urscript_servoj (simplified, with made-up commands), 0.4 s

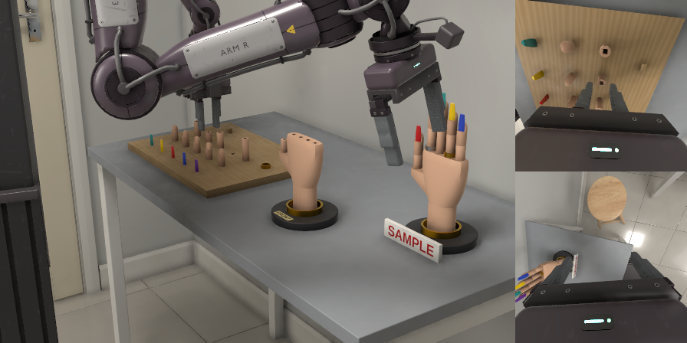R joints -3 1 17 113 13 -97 30, 449 -365 1025, 23 -8 -97, -85 -51 -16, 110. L joints 58 62 -116 62 -35 9 22, 372 527 816, 0 0 -100, 97 25 0, 32. Torso joints 916. Base. Camera -64 -1261 1346, 28 90 -34, 95 -31 -2
right: servoj([-0.0466, 0.0260, 0.2964, 1.9794, 0.2320, -1.6958, 0.5281])
right: rq_move(0)
left: servoj([1.0203, 1.0885, -2.0169, 1.0827, -0.6123, 0.1572, 0.3869])
left: rq_move(182)
set_torso([0.916])
set_base([0.000, 0.000, 0.0000])

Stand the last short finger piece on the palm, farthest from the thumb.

left: servoj([1.0104, 1.0818, -2.0169, 1.0568, -0.6037, 0.1704, 0.3801])
